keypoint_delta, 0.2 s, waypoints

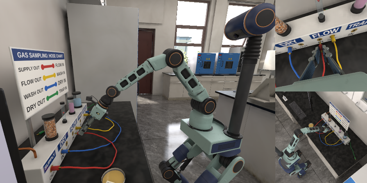R -297 394 640, -62 78 -9, -15 -1 99, 14. Base. Camera 456, 0 25 97, 100 -2 0

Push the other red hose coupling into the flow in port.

R493501503498500510501500483
